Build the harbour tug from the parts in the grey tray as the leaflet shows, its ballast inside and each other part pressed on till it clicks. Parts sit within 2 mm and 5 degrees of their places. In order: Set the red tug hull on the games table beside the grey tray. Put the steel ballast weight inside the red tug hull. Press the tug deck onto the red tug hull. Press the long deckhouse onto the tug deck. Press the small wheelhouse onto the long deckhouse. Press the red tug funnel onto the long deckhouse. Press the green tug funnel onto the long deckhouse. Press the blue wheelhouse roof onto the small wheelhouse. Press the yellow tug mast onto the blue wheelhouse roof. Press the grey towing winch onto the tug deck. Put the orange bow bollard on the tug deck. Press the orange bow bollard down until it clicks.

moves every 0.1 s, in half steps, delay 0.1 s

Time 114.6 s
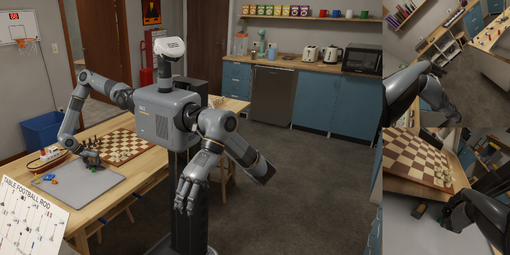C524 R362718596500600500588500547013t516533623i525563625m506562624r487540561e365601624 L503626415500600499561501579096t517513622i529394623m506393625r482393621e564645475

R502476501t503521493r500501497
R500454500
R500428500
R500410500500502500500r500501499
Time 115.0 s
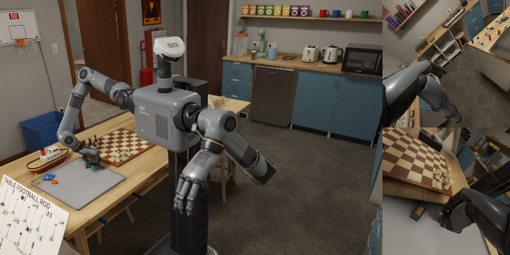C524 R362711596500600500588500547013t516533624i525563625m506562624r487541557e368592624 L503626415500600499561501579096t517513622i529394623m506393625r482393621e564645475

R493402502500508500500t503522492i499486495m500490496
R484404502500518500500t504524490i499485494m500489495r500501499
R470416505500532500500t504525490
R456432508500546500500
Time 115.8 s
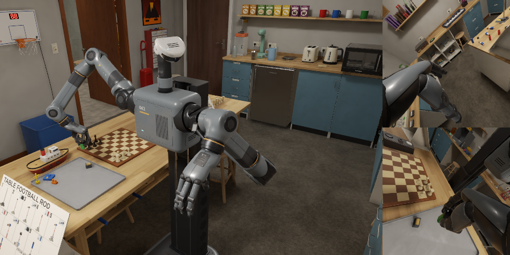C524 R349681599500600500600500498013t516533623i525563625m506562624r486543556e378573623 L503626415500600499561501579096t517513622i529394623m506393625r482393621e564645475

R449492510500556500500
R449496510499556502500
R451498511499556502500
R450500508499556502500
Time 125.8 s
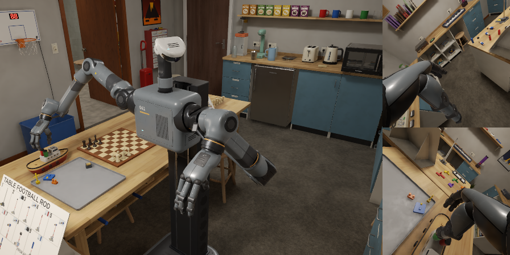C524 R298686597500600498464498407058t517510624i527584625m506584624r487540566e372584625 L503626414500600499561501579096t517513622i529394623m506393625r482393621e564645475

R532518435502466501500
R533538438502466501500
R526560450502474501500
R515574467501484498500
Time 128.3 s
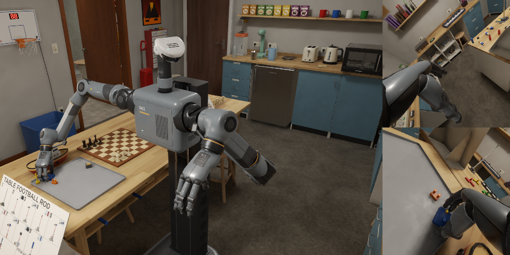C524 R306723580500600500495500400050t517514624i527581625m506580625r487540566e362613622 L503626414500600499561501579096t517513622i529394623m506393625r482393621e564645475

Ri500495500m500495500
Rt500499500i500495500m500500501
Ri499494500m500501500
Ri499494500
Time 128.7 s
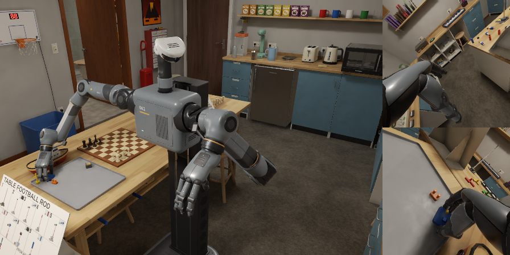C524 R306723579500600500495500400047t517514624i526577625m506577625r487540566e362613622 L503626414500600499561501579096t517513622i529394623m506393625r482393621e564645475

Rt501506499i500498499m500496499
Rt501516498i500494499m500492498r500500498
Rt502525496i499490498m500488497r500500497
Rt502524495i499488498
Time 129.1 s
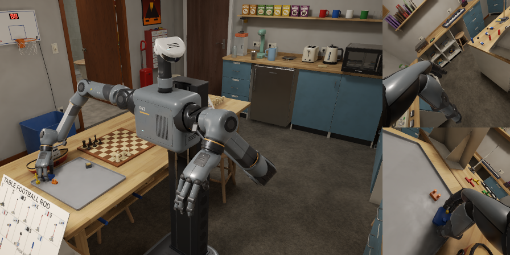C524 R306723579500600500495500400044t517516623i526576625m506576624r487540565e362613622 L503626414500600499561501579096t517513622i529394623m506393625r482393621e564645475

Rt502524495i499486498m500487497r500500497
Rr500500497
hold
Rr500500497
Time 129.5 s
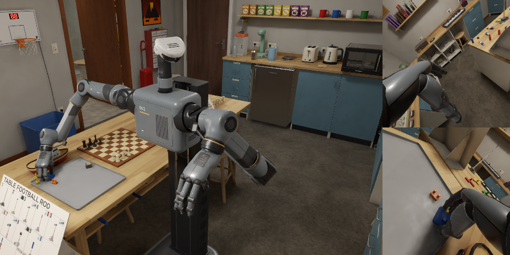C524 R306723579500600500495500400042t517517624i526576625m506576625r487540562e362613622 L503626414500600499561501579096t517513622i529394623m506393625r482393621e564645475

R499498502
R499478502
R500454500r500501498
R502430501t502522495i499487497m500488497
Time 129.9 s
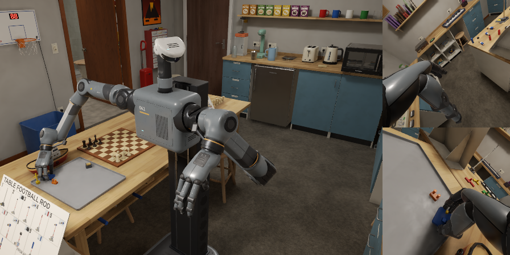C524 R306720580500600500495500400034t516522623i526572625m506572624r487540559e363608623 L503626414500600499561501579096t517513622i529394623m506393625r482393621e564645475

R502410501500498500500
R510402508500488500500t503524494r500501499
R523406518500476500500
R533422530501462498500
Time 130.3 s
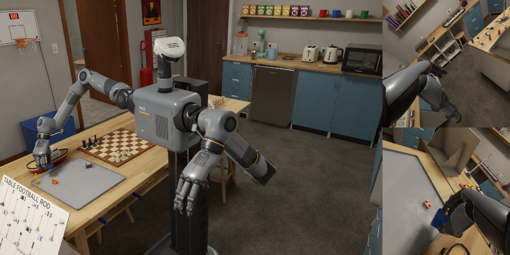C524 R307701581499600500501500400033t516521624i526570624m506570624r487542557e368593625 L503626414500600499561501579096t517513622i529394623m506393625r482393621e564645475

R541442542501452498500
R540460546499446497500
R538472545500442496500
R532480543501442496500
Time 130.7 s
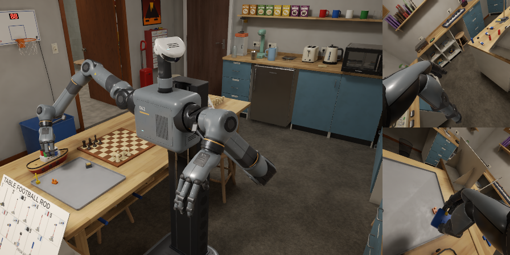C524 R316689589499600500536500407033t516521624i526570624m506570624r487542557e371587625 L503626414500600499561501579096t517513622i529394623m506393625r482393621e564645475

R526486543503442499500
R521490540501444498500
R517494539501442498500
R511498537501442498500
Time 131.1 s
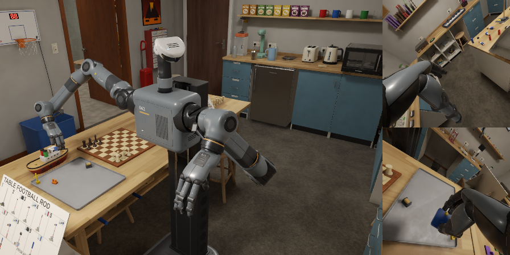C524 R322685598499600500572500431033t516521624i526570624m506570624r487542557e370587625 L503626414500600499561501579096t517513622i529394623m506393625r482393621e564645475

R505500536503442497500
R499500534503444499500
R496500533501444498500
R492500531501444498500
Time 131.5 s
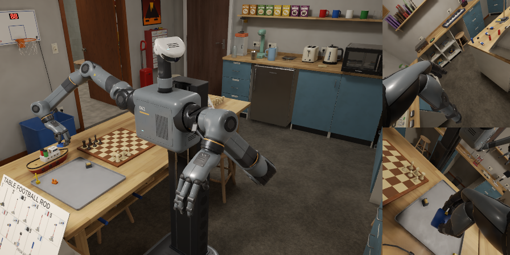C524 R323685606499600500594501467033t516521624i526570624m506570624r487542557e368591624 L503626414500600499561501579096t517513622i529394623m506393625r482393621e564645475

R486502531503444499500t505525493i499490498r500501499
R480502529503442499500
R474502526501442498500
R468504526501444498500
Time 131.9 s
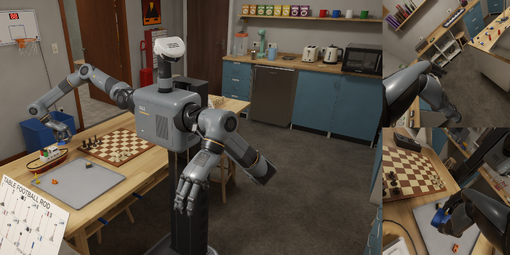C524 R319685613500600500600500510033t517521624i526570625m506570624r486543556e366595623 L503626414500600499561501579096t517513622i529394623m506393625r482393621e564645475

R464506525502444501500
R459506522502444501500
R453508522500444500500
R449512521500444500500
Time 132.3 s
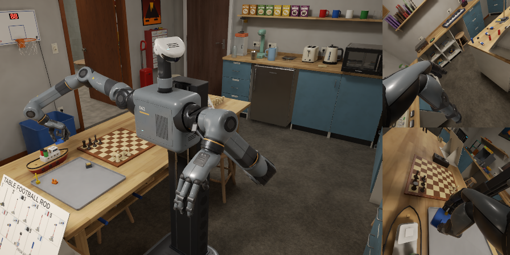C524 R311686618500600500587500550033t517521624i526571625m506570624r486543556e364599622 L503626414500600499561501579096t517513622i529394623m506393625r482393621e564645475

R445516519502444501500
R444520517502448501500
R448526512502454501500
R465530508502470501500e487522484
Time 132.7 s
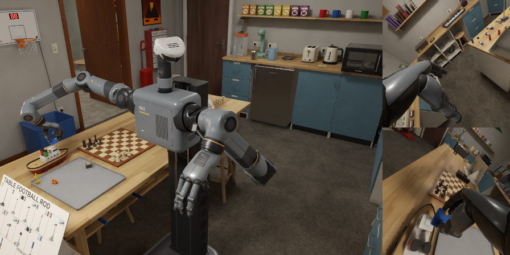C524 R299690622500600500560500580034t517520624i526571625m506570624r486543556e361605619 L503626414500600499561501579096t517513622i529394623m506393625r482393621e564645475

R484530502500486500500e494514489
R494518500499494502500
R499506502
hold
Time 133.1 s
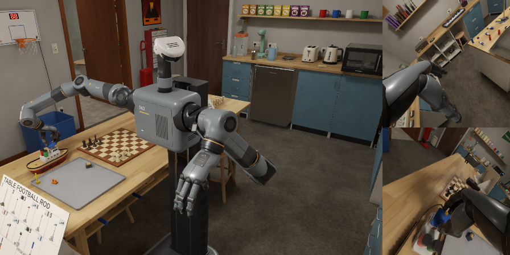C524 R296694623500600500551500586034t517520624i526571625m506570624r486543556e360607618 L503626414500600499561501579096t517513622i529394623m506393625r482393621e564645475

R500500500
hold
hold
hold
R503508497502494501500
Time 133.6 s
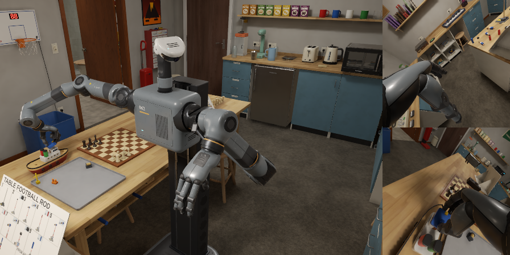C524 R296695623500600500551500586034t517520624i526571625m506570624r486543556e360607618 L503626414500600499561501579096t517513622i529394623m506393625r482393621e564645475

R504516495502488501500
R503514499
R500510500
R500508500t502525493m500491498
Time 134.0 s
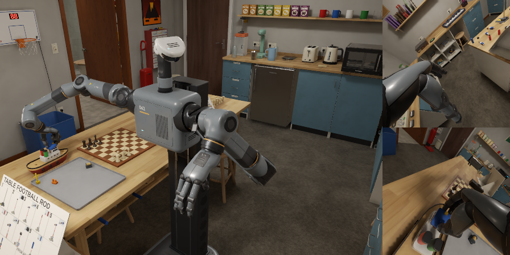C524 R296697622499600501547500588034t517520624i526571625m506570624r486543556e360608618 L503626414500600499561501579096t517513622i529394623m506393625r482393621e564645475

R500508500
R500506500
R500506500
R500508500
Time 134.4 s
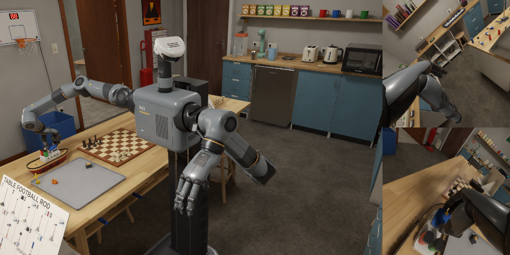C524 R296698623499600501547500588034t516521624i526571625m506571624r486543556e360608617 L503626414500600499561501579096t517513622i529394623m506393625r482393621e564645475

R500510500
R500512500
R500514500
hold
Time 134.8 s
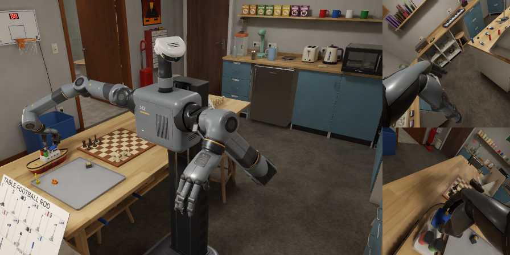C524 R296698623499600501547500588034t516521624i526571625m506571624r486543556e359609617 L503626414500600499561501579096t517513622i529394623m506393625r482393621e564645475

hold
hold
hold
hold
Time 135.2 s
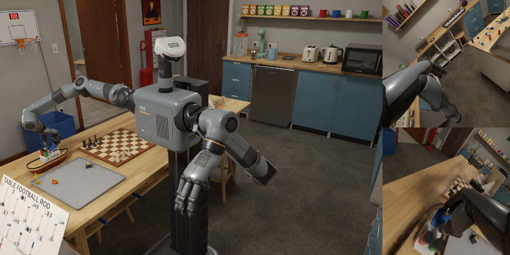C524 R296698623499600501547500588034t516521624i526571625m506571624r486543556e359609617 L503627414500600499561501579096t517513622i529394623m506393625r482393621e564645475

R500510500
R500506500
R500502500t505525493i499490498m500490497
R500498500
R500494500
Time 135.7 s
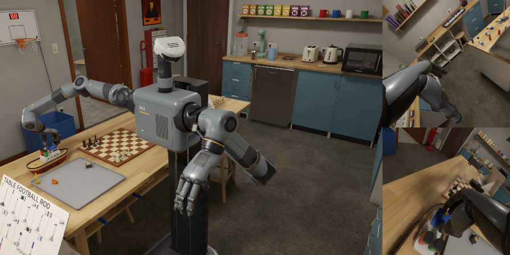C524 R296698623499600501547500588034t517521624i526571625m506571624r486543556e360608618 L503626414500600499561501579096t517513622i529394623m506393625r482393621e564645475

R502492501497500501500
R503494503494502504500
R503496508490504509500
R504498510487506510500
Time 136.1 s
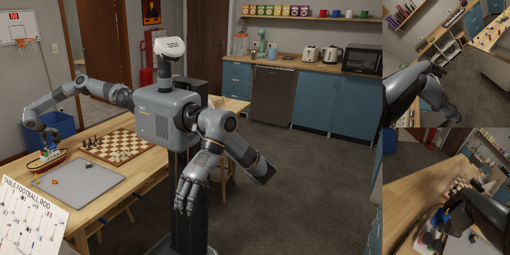C524 R296697623496600497548505587034t517521624i526571625m506571624r486543556e361605620 L503626414500600499561501579096t517513622i529394623m506393625r482393621e564644475

R504498510488506508500
R502500505491504505500
hold
hold
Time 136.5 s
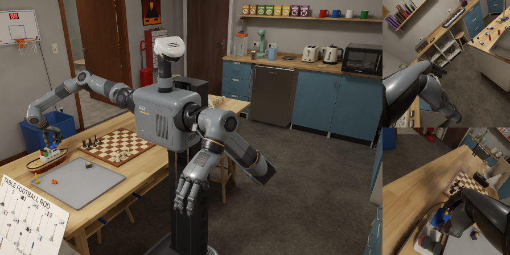C524 R297697624491599491551512585034t517521624i526571625m506571624r486543556e363602621 L503626414500600499561501579096t517513622i529394623m506393625r482393621e564645475

hold
hold
hold
R503500499498496499500
R503504499497494501500
